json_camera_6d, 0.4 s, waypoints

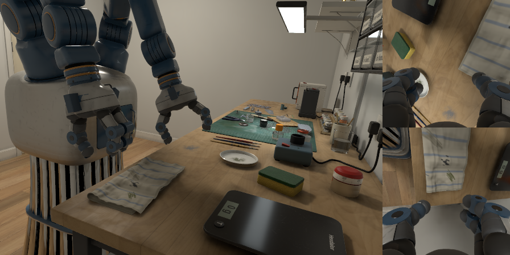R -171 32 488, 21 97 14, 91 -14 -39, 50, tips 0 -38 116, 15 36 117, -15 35 117. L -13 5 668, 33 94 3, -94 33 -4, 84, tips 0 54 116, 15 -52 117, -15 -52 117. Camera 287, 8 -96 -25
{"right": {"position": [-0.171, 0.032, 0.488], "rotation": [0.357, -0.209, 0.910, 0.911, -0.137, -0.389], "gripper": 0.050, "thumb": [0.000, -0.038, 0.116], "index": [0.015, 0.036, 0.117], "middle": [-0.015, 0.035, 0.117]}, "left": {"position": [-0.013, 0.005, 0.668], "rotation": [0.046, 0.011, -0.999, -0.944, 0.329, -0.040], "gripper": 0.084, "thumb": [0.000, 0.054, 0.116], "index": [0.015, -0.052, 0.117], "middle": [-0.015, -0.052, 0.117]}}

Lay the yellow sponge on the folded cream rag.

{"right": {"position": [-0.153, 0.020, 0.466], "rotation": [0.357, -0.213, 0.909, 0.928, -0.025, -0.371], "gripper": 0.051, "thumb": [0.000, -0.038, 0.116], "index": [0.015, 0.035, 0.117], "middle": [-0.015, 0.036, 0.117]}, "left": {"position": [0.081, 0.022, 0.658], "rotation": [0.295, -0.107, -0.949, -0.902, 0.296, -0.314], "gripper": 0.085, "thumb": [0.000, 0.054, 0.116], "index": [0.015, -0.053, 0.117], "middle": [-0.015, -0.052, 0.117]}}
